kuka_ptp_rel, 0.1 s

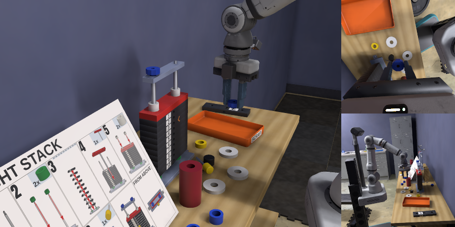R joints 27 -2 125 0 56 -89, 376 -164 1012, 0 0 -100, -88 47 0, 32. Torso joints 439. Camera 347 801 1378, 19 -90 -39, -98 -21 0

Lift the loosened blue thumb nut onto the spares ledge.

PTP_REL {A1 0.85, A2 0.04, A3 1.48, A4 0.04, A5 -1.50, A6 3.08}
GRIP(0.0)
